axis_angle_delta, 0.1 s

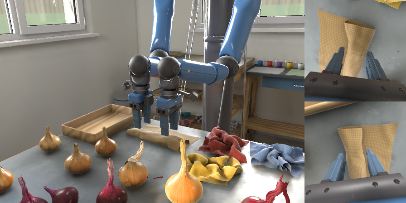R 534 -24 58, 0 0 -100, -100 -2 0, 50. L 533 101 60, 1 0 -100, 100 3 1, 50. Base. Camera 1262 589 452, -75 -58 -31, -60 80 -3

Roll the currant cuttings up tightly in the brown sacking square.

right position: -2.1 0.0 0.3; rotation: -0.35 0.93 0.14 0.1; gripper: 4.6
left position: -2.1 0.0 0.2; rotation: 0.18 0.98 0.09 0.3; gripper: 4.6
base: 0.0 0.0 0.0
